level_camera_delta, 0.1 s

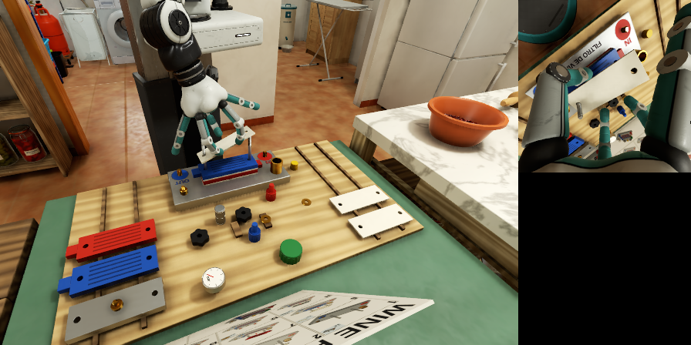R -75 335 537, 35 94 3, 41 -12 -90, 69, tips 0 -43 147, 113 -37 129, 25 35 146, -25 34 147, -112 -37 129. Base. Camera 481, 2 63 78, 100 -3 0

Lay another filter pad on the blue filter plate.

R502506499500500499499t500500500i500500500m500500500r500500500l500500500 B500500500
